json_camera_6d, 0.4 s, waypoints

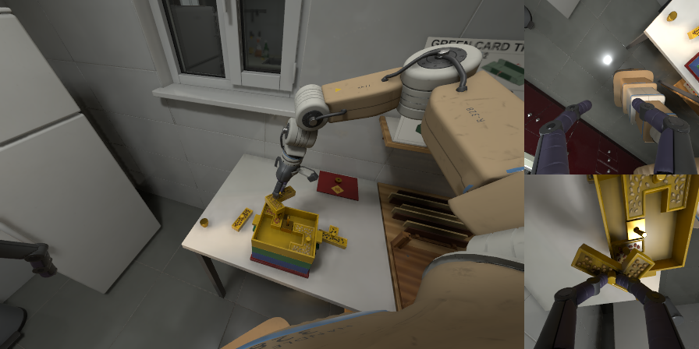R 58 59 619, -15 68 72, -50 57 -65, 9, tips 0 -13 145, 0 13 146. L -380 164 282, 0 73 68, 90 -30 32, 59, tips 0 38 146, 0 -38 146. Base. Head -26 43. Camera 1479, 0 -73 -68
{"right": {"position": [0.058, 0.059, 0.619], "rotation": [0.850, 0.461, -0.255, -0.505, 0.571, -0.647], "gripper": 0.009, "thumb": [0.000, -0.013, 0.145], "index": [0.000, 0.013, 0.146]}, "left": {"position": [-0.380, 0.164, 0.282], "rotation": [-0.435, -0.614, 0.658, 0.900, -0.295, 0.320], "gripper": 0.059, "thumb": [0.000, 0.038, 0.146], "index": [0.000, -0.038, 0.146]}, "base": [0.000, 0.000, 0.000], "head": [-0.450, 0.750]}

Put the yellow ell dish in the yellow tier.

{"right": {"position": [0.016, 0.129, 0.569], "rotation": [0.970, 0.047, 0.238, 0.145, 0.677, -0.721], "gripper": 0.000, "thumb": [0.000, 0.001, 0.139], "index": [0.000, -0.008, 0.136]}, "left": {"position": [-0.379, 0.164, 0.282], "rotation": [-0.435, -0.615, 0.658, 0.900, -0.296, 0.319], "gripper": 0.060, "thumb": [0.000, 0.039, 0.146], "index": [0.000, -0.038, 0.147]}, "base": [0.000, 0.000, 0.000], "head": [-0.450, 0.751]}
